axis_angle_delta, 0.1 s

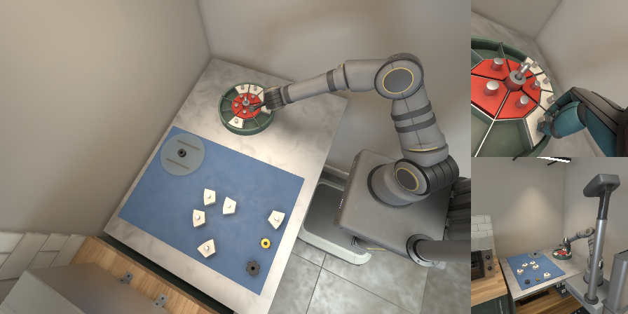R 559 -156 60, 0 1 -100, 45 -89 -1, 4, tips 13 28 105, 13 51 106, 6 37 55. Base. Camera 374 345 855, 24 -28 -93, -90 -43 -10

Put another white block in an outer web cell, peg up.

position: 0.1 0.0 0.1; gripper: 0.0; thumb: 0.0 0.4 -0.1; index: 0.0 -0.3 -0.1; middle: 0.0 0.0 0.1
